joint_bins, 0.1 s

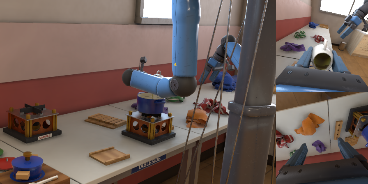R joints 8 -12 132 12 -98 -26, 417 -213 273, 39 16 -91, -38 93 1, 94. L joints 11 -13 103 80 -78 92, 434 68 273, 40 -90 -17, -91 -41 0, 57. Torso joints 827. Base. Camera -1047 978 613, 86 -46 -23, -46 -89 7

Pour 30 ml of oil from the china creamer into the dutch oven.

128 128 128 128 128 128 255 128 128 123 137 128 122 128 128 128 128 128
